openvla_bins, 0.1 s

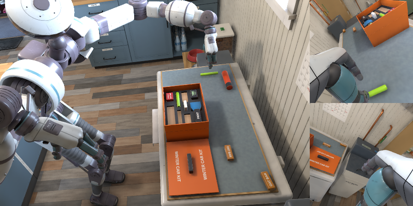R -219 157 748, 13 72 69, 97 4 -23, 119, tips 21 -14 152, 30 130 154, 6 130 155. L 319 -233 1514, 13 72 68, -10 -68 73, 17, tips 22 -32 153, 23 -85 155, 9 -54 93. Base. Camera 1018, -13 -71 -69

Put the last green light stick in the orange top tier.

128 128 128 128 128 128 255 128 128 128 128 128 128 128 128 128 129 134 134 128 128 128 37 128 128 128 128 128 128 128 128 128 128 128 128
